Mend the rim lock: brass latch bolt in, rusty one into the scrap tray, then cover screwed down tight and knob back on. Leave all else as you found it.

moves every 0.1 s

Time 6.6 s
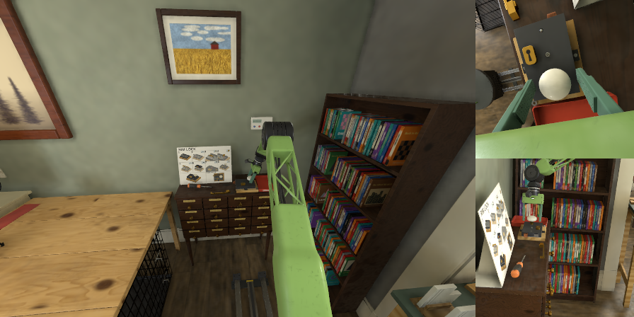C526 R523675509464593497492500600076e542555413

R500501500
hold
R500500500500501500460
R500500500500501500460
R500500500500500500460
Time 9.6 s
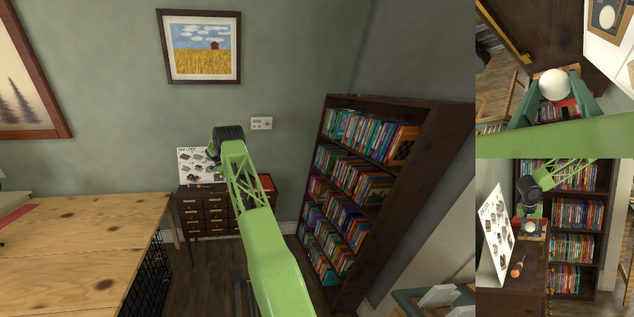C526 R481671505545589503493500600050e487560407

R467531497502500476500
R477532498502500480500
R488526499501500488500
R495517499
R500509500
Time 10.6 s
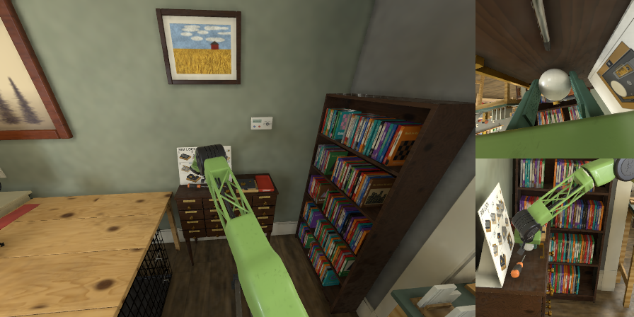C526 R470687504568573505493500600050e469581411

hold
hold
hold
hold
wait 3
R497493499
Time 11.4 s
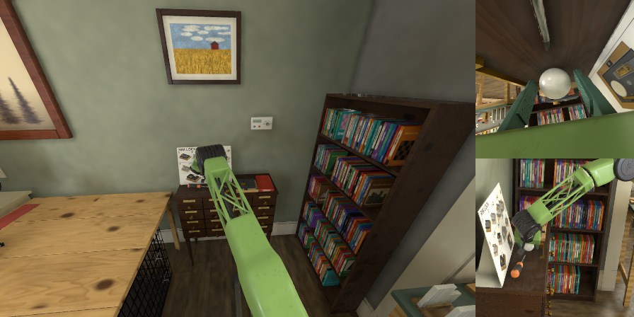C526 R470687504568573505493500600068e469581411

R493485499500500499478
R484477500501499498500
R475476502503499497500
R463479503505498494500
R455486506507498491500
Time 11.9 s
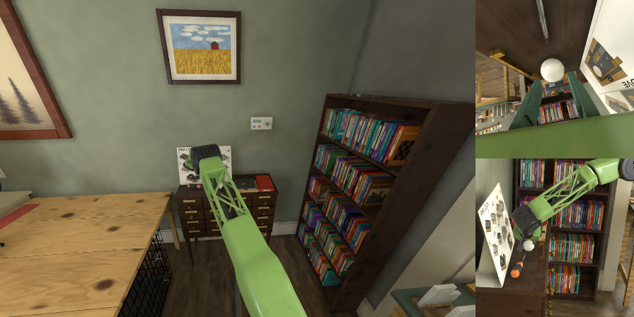C526 R459676504572569509492496600046e462581407

R449493507508497490500
R448496507508497490500
R448498507508497489500
R449502507508497489500
R457506505507498491500
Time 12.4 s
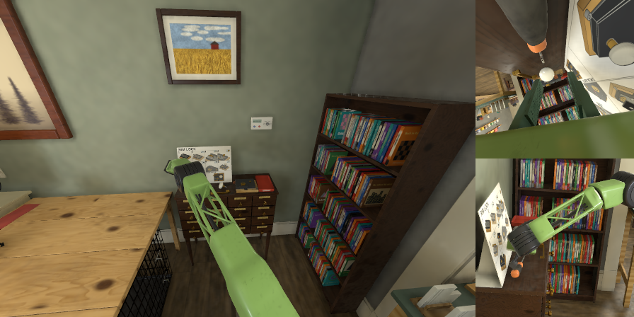C526 R432674508582553521485484598046e443604404

R467509504506498493500
R481511503504499495500
R492509502
R499505501
hold
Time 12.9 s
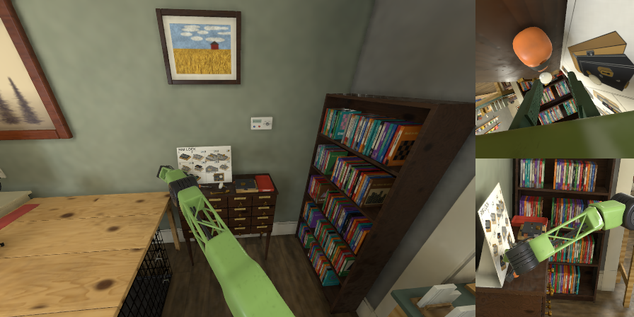C526 R422678509585546525483480596046e436621403

hold
hold
hold
R498507497496502501500
R497513494492505502500
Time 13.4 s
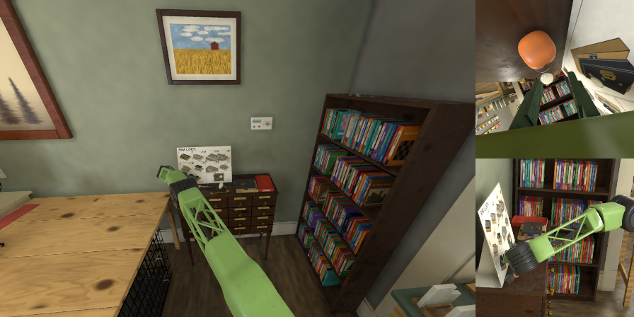C526 R422679508585548522485483597046e435623404

R498519495493504501500
R500518497497502500500
R500513498499501500500
R500510500
R500505500
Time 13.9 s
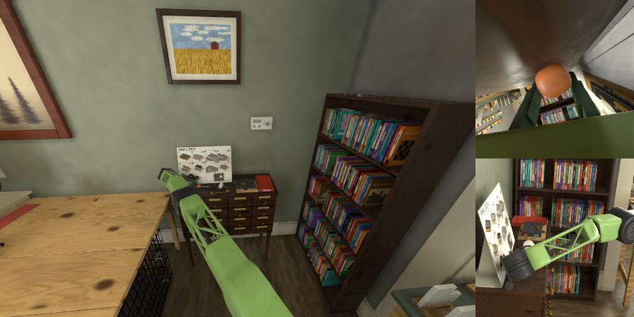C526 R422687507585550516488488599046e435636405

hold
R500500500
R500500500500500500460
R500500500500500500460
R500500500500500500460
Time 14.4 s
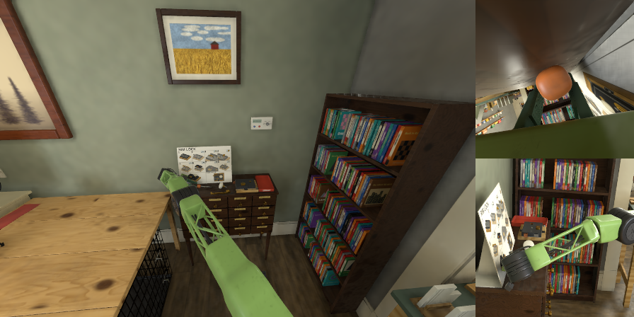C526 R421687507585550516488488599035e435636405

R500500500500500500464
hold
hold
hold
hold
R500491500
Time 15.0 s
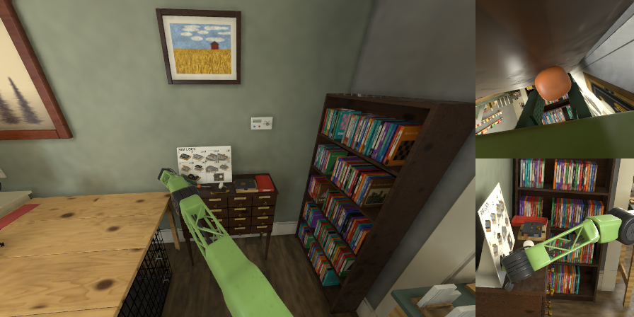C526 R422687507585549516488488599034e435636405

R501482500501501501500
R506474497503503504500
R512474495504505507500
R516470493506506509500
R520475494507507511500
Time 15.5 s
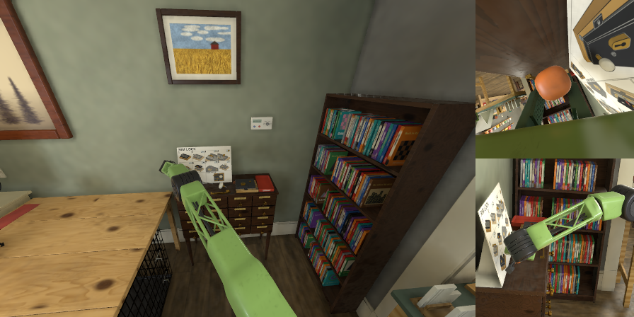C526 R427674505581557515497480598034e439613404

R524477493508508513500
R528479493508509514500
R530479492509510515500
R534480493510511516500
R538479493511512518500
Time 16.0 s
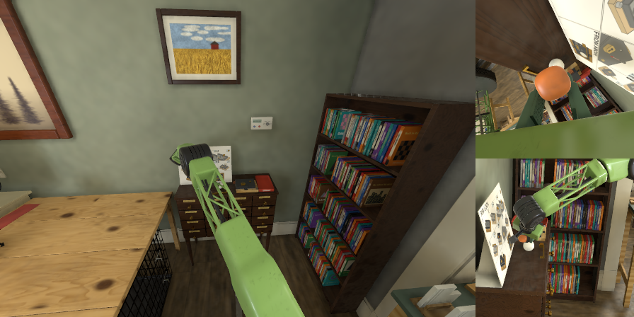C526 R443663501566574513521465591033e455577401

R542478494512513519500
R545478496512513520500
R546479498513513520500
R546481500513513520500
R546481501512513519500
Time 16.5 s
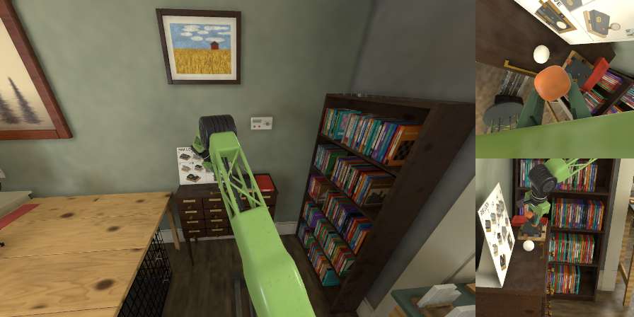C526 R467652500540590520556459572033e480545394

R547481503512513519500
R547482504513513520500
R548483506513513520500
R548483508513513519500
R548486511513513519500
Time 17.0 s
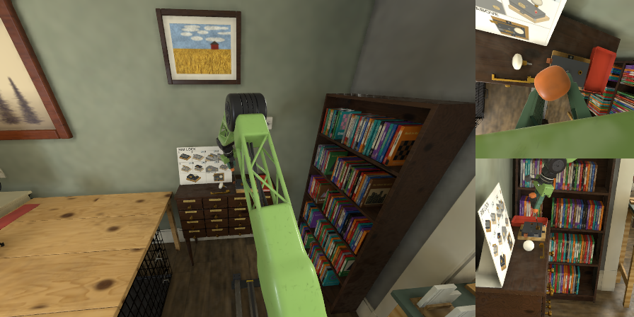C526 R493643503513592536584470546033e506526385

R548488512513513519500
R545493513510510516500
R537500512507507511500
R523505509505504506500
R511507504502502503500
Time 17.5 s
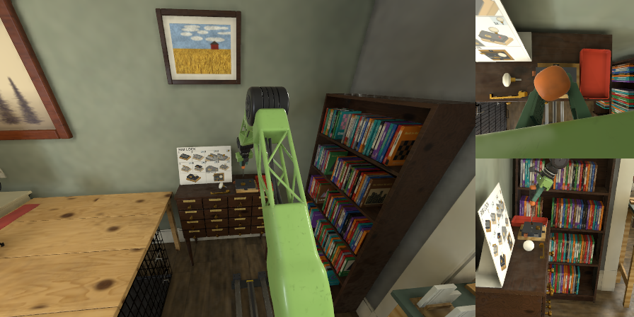C526 R511642509499588548594484530033e523521384

R503505501
R501503501500500500500
hold
R500500500
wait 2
R501502497500500501500
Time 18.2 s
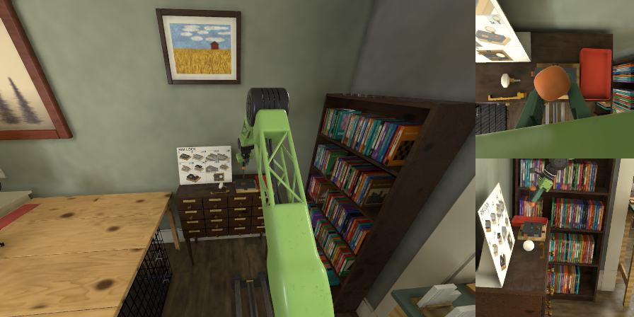C526 R512643509499588548594485529033e524522385

R501505495
R501505497500500501500
R499505500
R500505502
R500505503
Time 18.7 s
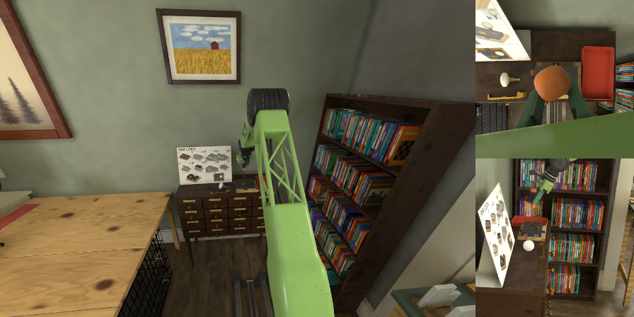C526 R512646508498588548595486529033e524522385

R500505501
R500504499500499500500
R500504500501494500500
R500504501500488500500
R500504501499485499500
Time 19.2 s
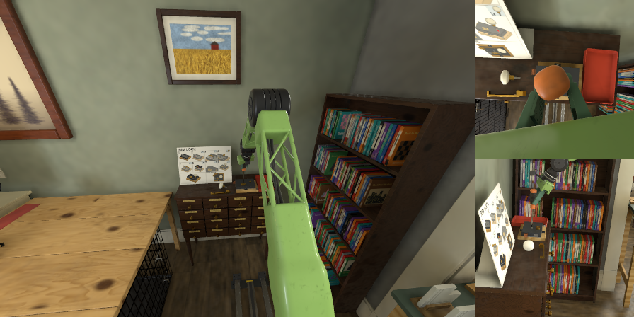C526 R512647509492587548592487538033e526523386

R500504501500484498500
R500503501501484498500
R500503501500483499500
R500503501500481498500
R500503500501478498500
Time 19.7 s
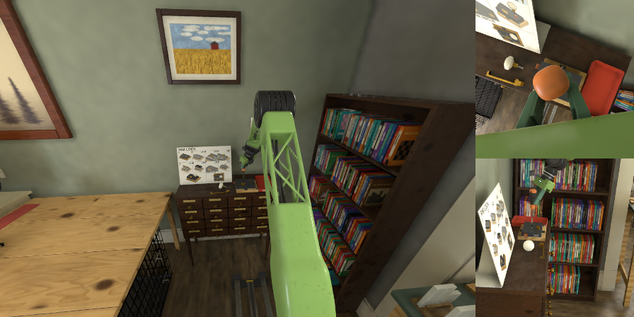C526 R511647509478587543576488564033e531524388

R500503500501476498500
R500503501501475498500
R500503501501475498500
R500503501501475498500
R500503501501475498500
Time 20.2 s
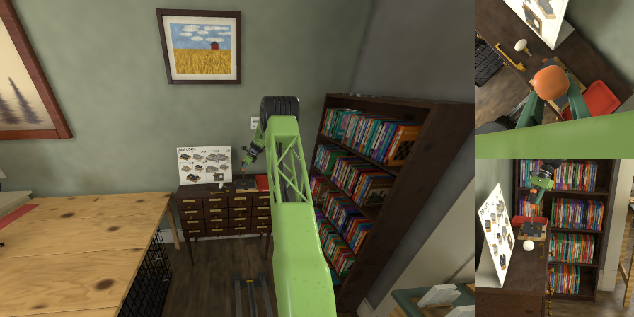C526 R511647509461587529540488591033e536529393

R499503501502475498500
R499503501502475499500
R499502501502474499500
R499502501502475499500
R499502501502475500500
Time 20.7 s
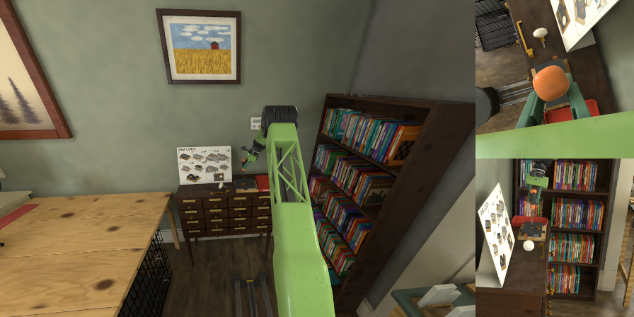C526 R510647508453588508494488599033e539538401

R499502501502475500500
R499502501502475500500
R498502500503475500500
R498502500502475501500
R498502500502475501500
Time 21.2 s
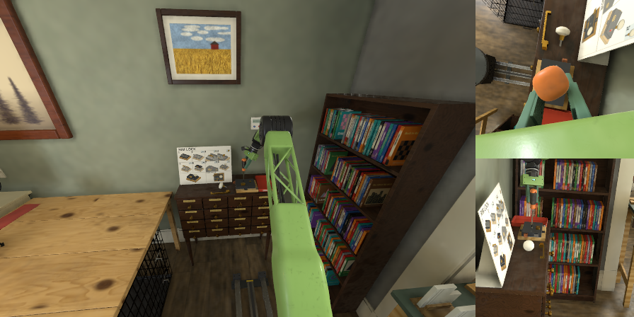C526 R510647508455588486450488586033e538549409

R498502500502475502500
R499502500502481502500
hold
R498502501
hold
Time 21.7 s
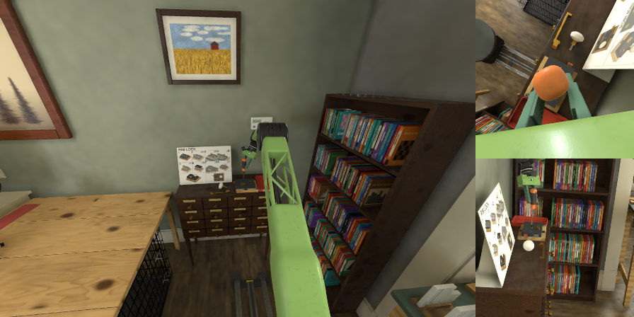C526 R510647507459588474429488570033e537556414

hold
R498498502502500501500
R498491502
R495482501
R490476500502501500500
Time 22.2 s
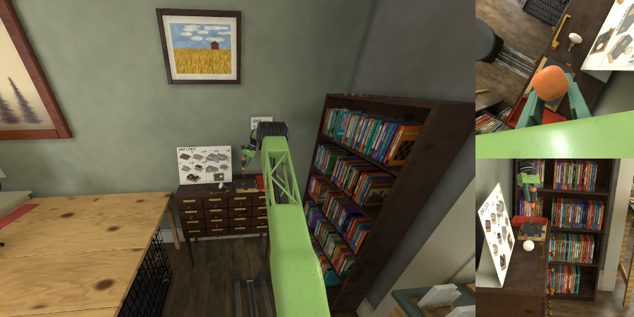C526 R509644507459588475429486569033e536554412

R478482500503503494500
R462496501506506487500
R453507501509508483500
R451512502511510480500
R453515502511510479500
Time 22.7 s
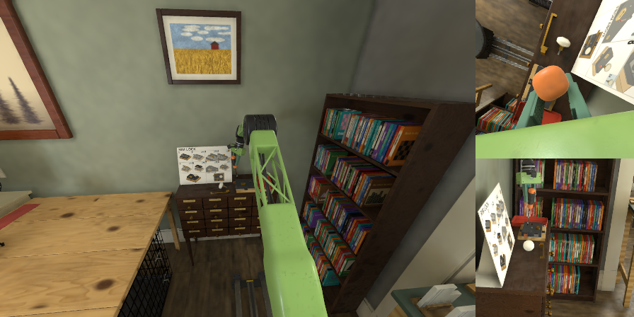C526 R490642508478597490435493576033e519546405

R452517502511510479500
R453518501512510479500
R453518501512510479500
R454518501511510479500
R455520501511510479500
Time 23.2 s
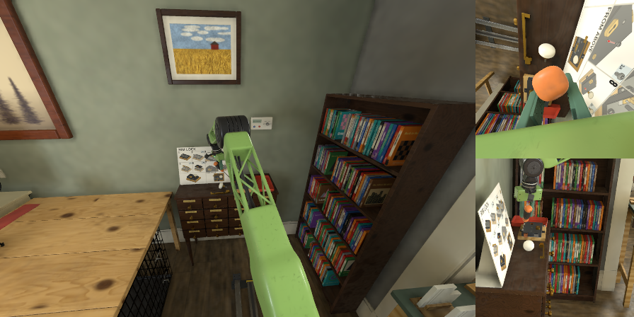C526 R466651509516598510449499586033e491548400

R455520500511510479500
R455520500511509479500
R455522501511510479500
R456523500512510479500
R459523499511509479500
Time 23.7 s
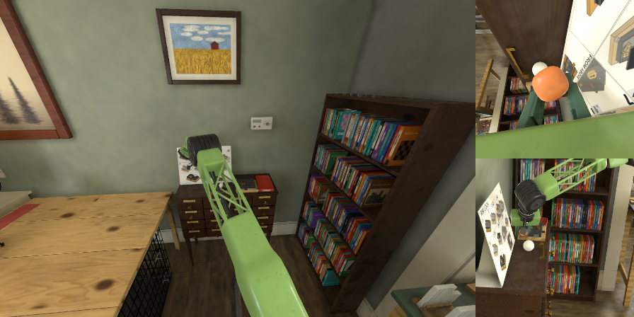C526 R442662509553582522465498594033e462569401

R463522498510509480500
R467524499509509482500
R473524500508507484500
R478524499508506486500
R482524499507506487500
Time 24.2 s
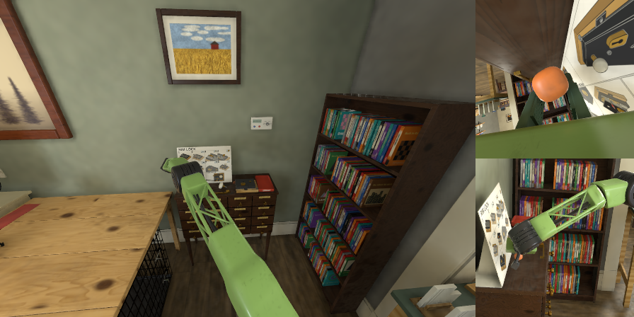C526 R426674508577559524477492597033e441603403

R487528499505504490500
R493529499503503494500
R497519499
R498513500
R500507500
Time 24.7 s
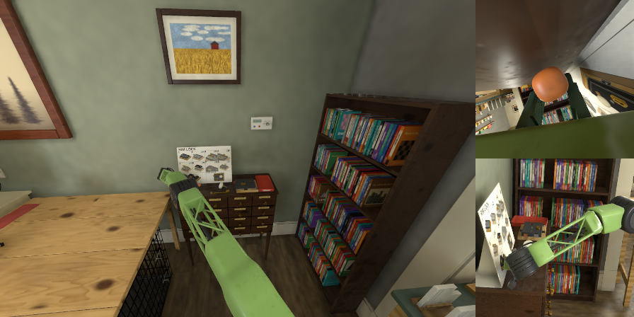C526 R421685508583550522480489597033e435624404

R501506500
hold
hold
hold
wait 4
R500501500500500499513
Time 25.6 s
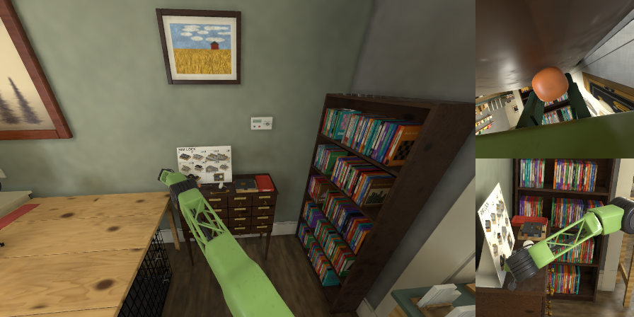C526 R422687508583550522480489597033e435625404

hold
R500501500500500500500
hold
hold
hold
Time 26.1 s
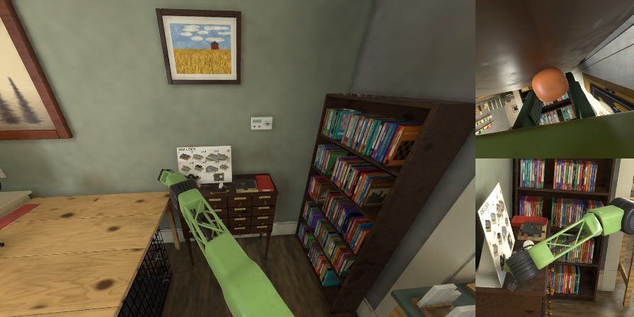C526 R422687508584550523480489597045e435625404

hold
hold
hold
hold
R500491500
R500481500500500500466
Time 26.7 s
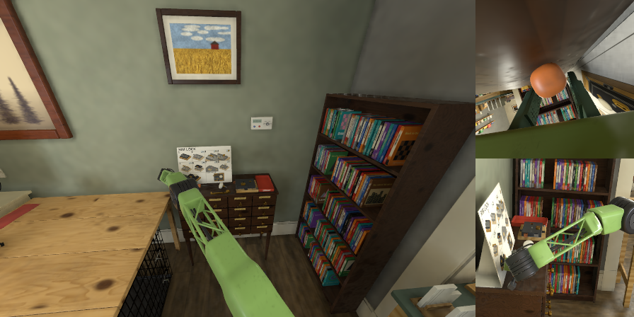C526 R422685508584550523480489597046e435624404

R502469498
R505464496
R514461490
R522464484500502501500
R527469480499509503500
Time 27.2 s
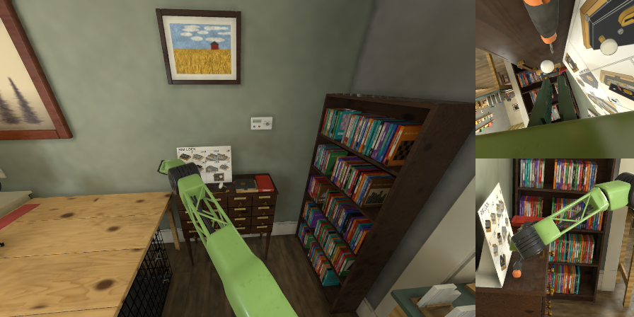C526 R429666503584551521483489598012e439601401

R529476477498520507500
R529484477499528509500
R529487478500532510500
R527490481500533511500
R527492483501533511500
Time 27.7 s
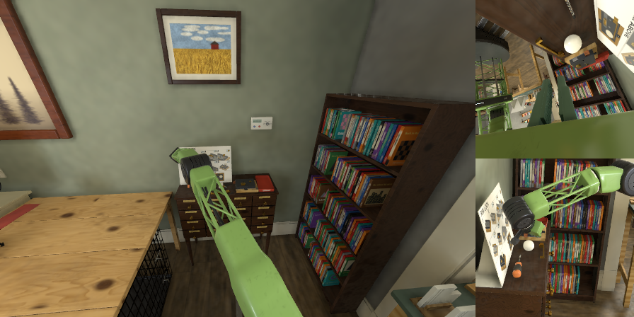C526 R444658491573565479535490593012e453592406

R527493485503533510500
R527495486504532510500
R527495489505532509500
R527496492506533508500
R526498495507533508500
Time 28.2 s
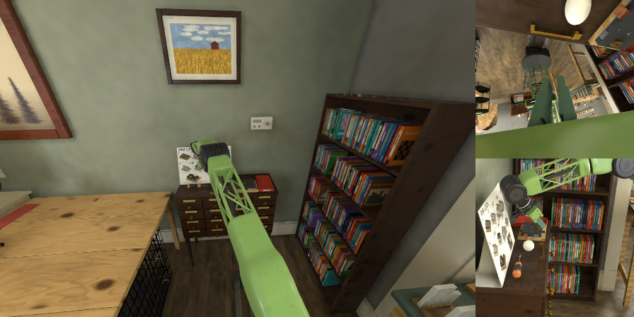C526 R458655485541578452582492557012e473579412

R527498497509532507500
R528498500510532506500
R528500502510532505500
R528501505510532504500
R528502507510532503500
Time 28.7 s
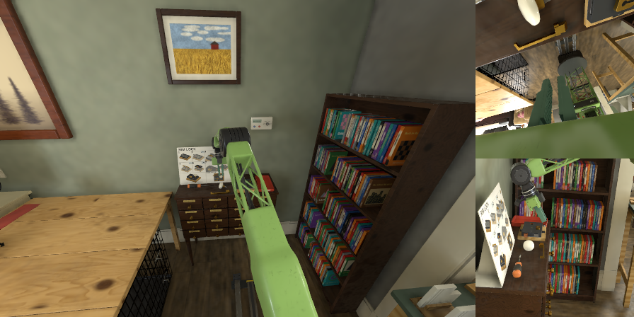C526 R472655486505589454600494500012e496561411

R529504510510532501500
R530504511511531499500
R529505513511531498500
R530506515510531497500
R530509517510531496500
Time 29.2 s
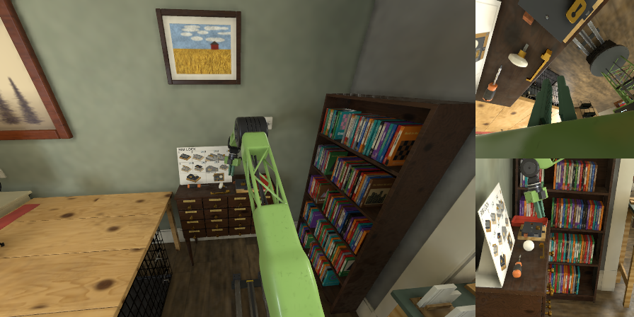C526 R489658492487596474583496444012e513549406

R529510517510531495500
R528511518509531494500
R528514520507531492500
R526518520506531491500
R523521519506531491500
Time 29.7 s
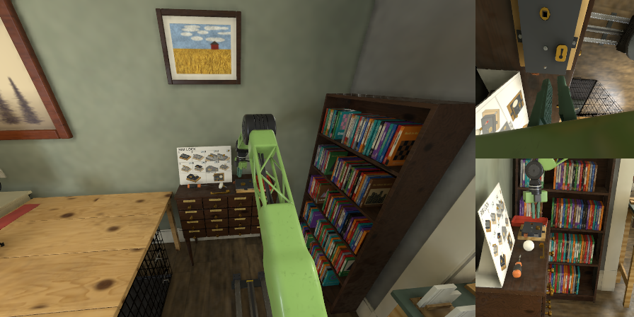C526 R503666502491599494538498408012e521546406

R520523516505529491500
R516526513503524492500
R510524509502516495500
R505518505501507497500
R501508501
